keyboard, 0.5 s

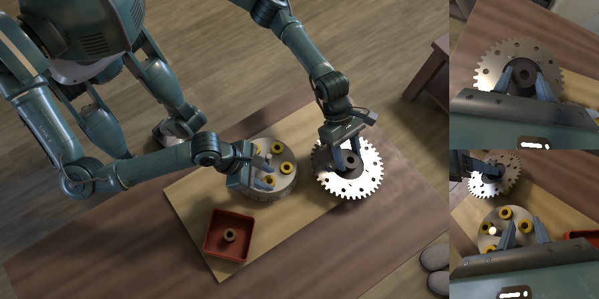R 97 958 341, 69 72 -7, -10 0 -99, 37. L 309 983 399, 32 75 -58, -80 -11 -59, 46. Base. Camera 1048, -1 92 40, 100 1 0

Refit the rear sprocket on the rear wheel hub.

R> r2 x23 L> x10
